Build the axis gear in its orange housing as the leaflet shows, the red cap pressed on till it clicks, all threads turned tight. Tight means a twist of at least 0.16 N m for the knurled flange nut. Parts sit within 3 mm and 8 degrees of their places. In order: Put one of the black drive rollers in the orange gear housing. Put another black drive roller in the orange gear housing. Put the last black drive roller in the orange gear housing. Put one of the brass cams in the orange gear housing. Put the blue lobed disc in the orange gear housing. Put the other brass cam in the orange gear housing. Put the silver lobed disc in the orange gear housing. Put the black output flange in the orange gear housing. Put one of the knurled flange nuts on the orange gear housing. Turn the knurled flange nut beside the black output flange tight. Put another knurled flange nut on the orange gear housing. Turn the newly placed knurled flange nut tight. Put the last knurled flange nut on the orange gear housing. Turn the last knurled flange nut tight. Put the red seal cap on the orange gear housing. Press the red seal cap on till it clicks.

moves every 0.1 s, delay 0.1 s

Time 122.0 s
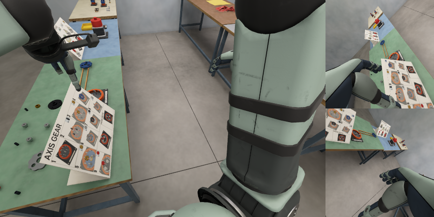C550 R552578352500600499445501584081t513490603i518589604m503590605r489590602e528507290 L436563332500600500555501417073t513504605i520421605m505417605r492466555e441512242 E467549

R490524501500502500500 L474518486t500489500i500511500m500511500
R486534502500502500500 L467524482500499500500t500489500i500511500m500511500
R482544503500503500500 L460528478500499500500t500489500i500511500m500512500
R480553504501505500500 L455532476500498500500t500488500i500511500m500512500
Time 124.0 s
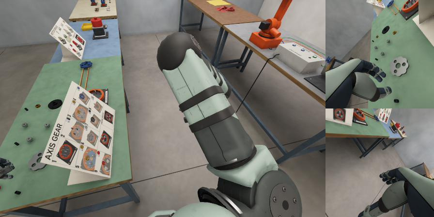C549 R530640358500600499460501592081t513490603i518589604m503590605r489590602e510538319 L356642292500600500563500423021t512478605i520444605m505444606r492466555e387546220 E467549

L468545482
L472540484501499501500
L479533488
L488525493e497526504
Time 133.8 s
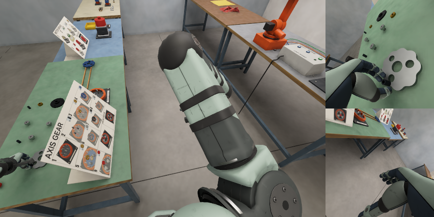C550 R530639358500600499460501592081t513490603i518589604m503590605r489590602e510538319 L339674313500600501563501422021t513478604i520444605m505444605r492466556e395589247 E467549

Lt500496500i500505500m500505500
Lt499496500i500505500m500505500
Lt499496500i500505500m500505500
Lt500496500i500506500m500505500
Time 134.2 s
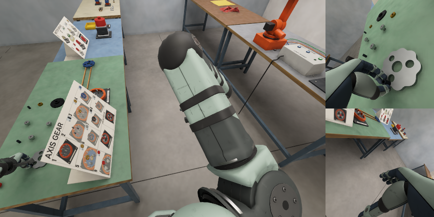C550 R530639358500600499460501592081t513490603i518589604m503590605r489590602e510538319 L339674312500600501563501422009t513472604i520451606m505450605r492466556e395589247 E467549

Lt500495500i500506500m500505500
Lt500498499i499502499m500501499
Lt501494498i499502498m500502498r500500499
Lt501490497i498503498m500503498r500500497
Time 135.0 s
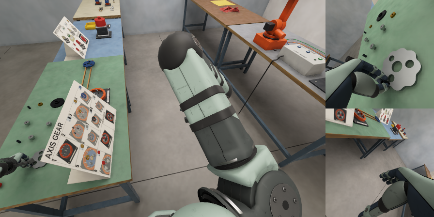C550 R530639358500600499460501592081t513490603i518589604m503590605r489590602e510538319 L339674313500600501563500422004t513469604i520453606m505453605r492466553e395589247 E467549

L501481498r500500498
L501474498
L501468498t501492498i499504499r500500498
L501465498
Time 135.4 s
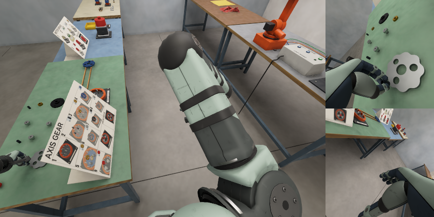C550 R530639358500600499460501592081t513490603i518589604m503590605r489590602e510538319 L339665312500600501563501422003t512470604i520454605m506454605r492466551e392578245 E467549

L502469499
L501477498r500499498
L501487499
hold
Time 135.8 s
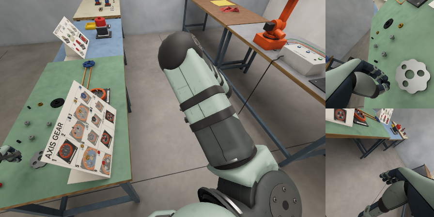C550 R530639358500600499460501592081t513490603i518589604m503590605r489590602e510538319 L339655312500600501563501422003t512470604i520454605m506453605r492466549e391570243 E467549

hold
Lr500499499
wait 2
L501500500
hold
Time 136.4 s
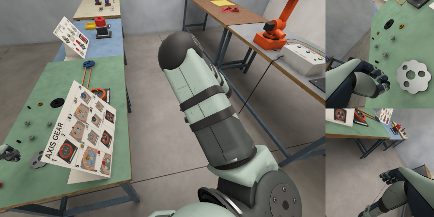C550 R530639358500600499460501592081t513490603i518589604m503590605r489590602e510538319 L339654312500600501563501422003t512470604i520454605m506453605r492464547e391569243 E467549

hold
hold
hold
B500497504
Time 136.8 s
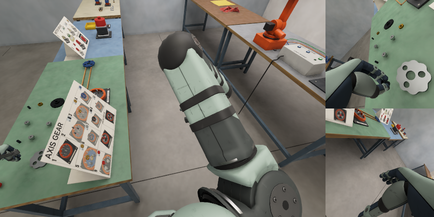C550 R530639358500600499460501592081t513490603i518589604m503590605r489590602e510538319 L339654313500600501563501422003t512470604i520454605m506453605r492464547e391570244 E467549

B499490513
B499480525
B499471536
B499462546
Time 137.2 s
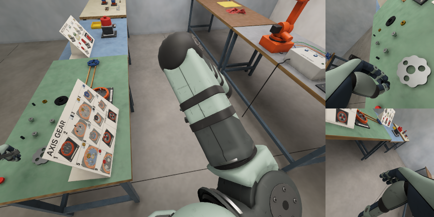C549 R531639358500600499460501592081t513490603i518589604m503590605r489590602e511538320 L340654313500600501563501422003t512470604i520454605m506453605r492464547e393570244 E467549

L504498500 B498454556
B499447564
B499443570
B500439575
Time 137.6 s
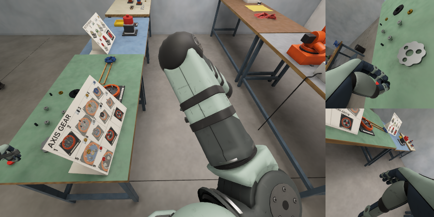C549 R530639358500600499460501592081t513490603i518589604m503590605r489590602e510538318 L339654313500600501563501422003t512470604i520454605m506453605r492464547e389569246 E467549

B500436579
B500433583
B499433583
B499435580
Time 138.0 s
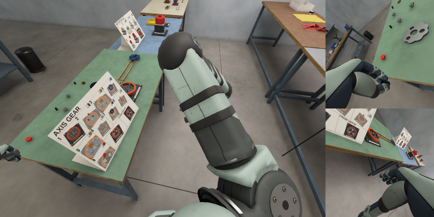C549 R530639358500600499460501592081t513490603i518589604m503590605r489590602e510538317 L339654313500600501563500422003t512470604i520454605m506453605r492464547e389570246 E467549

B500436578
B500441573
B499446567
B499452559
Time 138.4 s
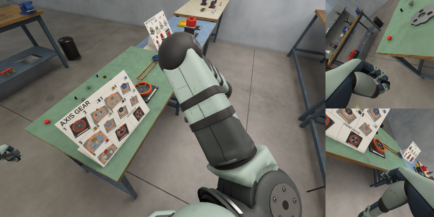C550 R530640358500600499460501592081t513490603i518589604m503590605r489590602e509538318 L339654312500600501563501422003t512470604i520454605m506453605r492464547e391570243 E467549

B499459551
B499467541
B499476530
B499485518
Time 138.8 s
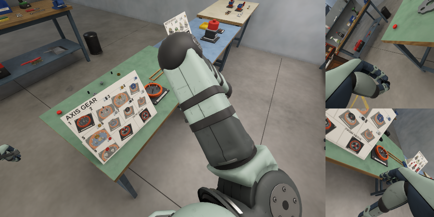C550 R530640358500600499460501592081t513490603i518589604m503590605r489590602e509538318 L339654312500600501563501422003t512470604i520454605m506453605r492464547e390570244 E467549

B500494507
B503497501
B508494498
B514488497
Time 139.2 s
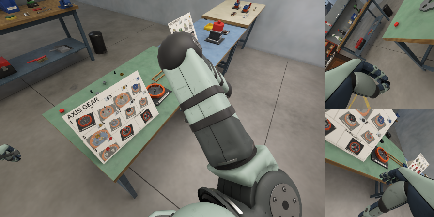C549 R530639358500600499460501592081t513490603i518589604m503590605r489590602e510538319 L339654313500600501563501422003t512470604i520454605m506453605r492464547e391570244 E467549

B520482496
B525477495
B531472494
B535469493
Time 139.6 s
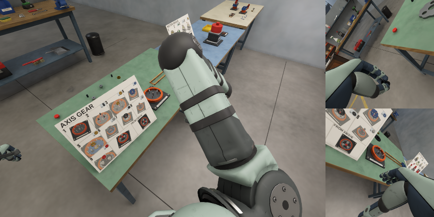C549 R530640359500600499460501592081t513490603i518589604m503590605r489590602e510539317 L339654313500600501563501422003t512470604i520454605m506453605r492464547e391570242 E467549

B539466492
B543462491
B547458490
B549456490
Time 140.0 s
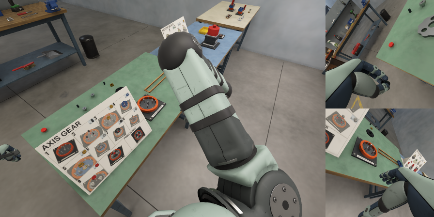C549 R530639358500600499460501592081t513490603i518589604m503590605r489590602e510538319 L339654313500600501563501422003t512470604i520454605m506453605r492464547e392570244 E467549

B552454490
B553452489
B554451489
B554452489
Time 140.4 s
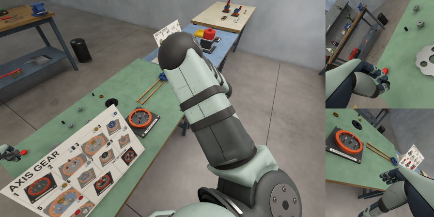C549 R530639358500600499460501592081t513490603i518589604m503590605r489590602e509538315 L339654313500600501563501422003t512470604i520454605m506453605r492464547e391570239 E467549

B554452489
B554452489
B551454490
B550456490
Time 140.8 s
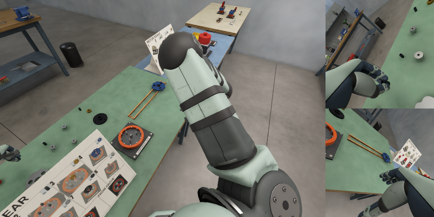C550 R530640358500600499460501592081t513490603i518589604m503590605r489590602e510538318 L339654312500600501563500422003t512470604i520454605m506453605r492464547e391569243 E467549

L501498498 B547458490
B544461491
B540464492
B536468493
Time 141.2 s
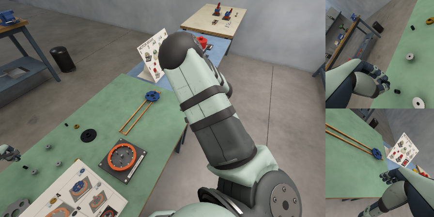C550 R530640357500600498460501592081t513490603i518589604m503590605r489590602e510538318 L339654312500600500563500422003t512470604i520454605m506453605r492464547e391569242 E467549

B532472493
B526477494
B521482496
B515486497
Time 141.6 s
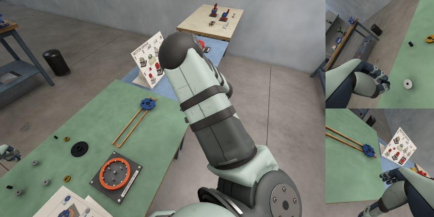C550 R530640357500600498460501592081t513490603i518589604m503590605r489590602e510538317 L339654312500600500563500422003t512470604i520454605m506453605r492464547e391569242 E467549

B510491498
hold
hold
hold
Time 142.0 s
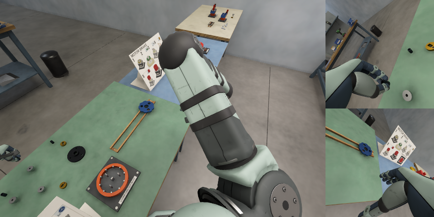C550 R530640357500600499460501592081t513490603i518589604m503590605r489590602e510538318 L339654312500600501563501422003t512470604i520454605m506453605r492464547e391569242 E467549

hold
hold
Lt502492498
hold
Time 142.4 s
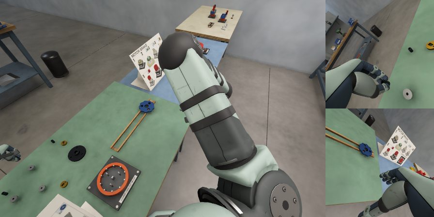C550 R530639358500600499460501592081t513490603i518589604m503590605r489590602e510538319 L339654312500600501563501422003t513470604i520454605m506453605r492464547e391570243 E467549

hold
hold
L506499499500499500500
L512499499500498500500
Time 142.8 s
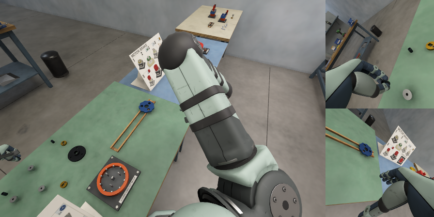C550 R530639358500600499460501592081t513490603i518589604m503590605r489590602e510538319 L339654312500600501563501422003t513470605i520454606m506454605r492464547e391569243 E467549

L521498501500496500500
L529498501500494500500
L540498501500491500500
L548498501500489500500
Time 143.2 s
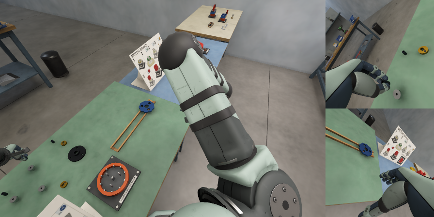C550 R530639358500600499460501592081t513490603i518589604m503590605r489590602e510538319 L351654313500600501570500428003t513470605i520454606m506454605r492464547e393563244 E467549

L554498501500488500500
L556499501500488500500
L556498499499488500500
L555499495499489500500
